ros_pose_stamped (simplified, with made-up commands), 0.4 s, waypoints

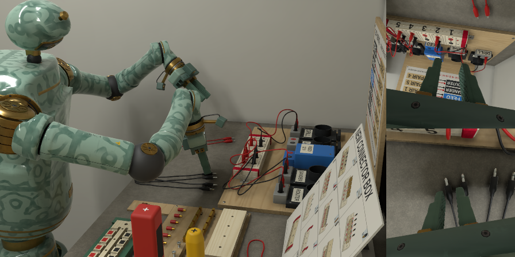R 559 1 27, 26 -2 -97, -5 -100 1, 18. L 577 250 174, 65 -39 -65, 51 86 -1, 28. Base. Camera 447 -1285 625, 6 94 -34, 100 -7 -3
right_pose: {position: {x: 0.5588, y: 0.0010, z: 0.0266}, orientation: {x: 0.991, y: -0.024, z: 0.130, w: 0.009}}
right_gripper: {position: 0.0181}
left_pose: {position: {x: 0.5772, y: 0.2496, z: 0.1740}, orientation: {x: 0.238, y: 0.876, z: -0.113, w: 0.404}}
left_gripper: {position: 0.0282}
base: {forward: 0.0000, left: 0.0000, turn_left: 0.000}

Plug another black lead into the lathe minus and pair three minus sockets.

right_pose: {position: {x: 0.5599, y: 0.0017, z: 0.0142}, orientation: {x: 0.991, y: -0.021, z: 0.131, w: 0.009}}
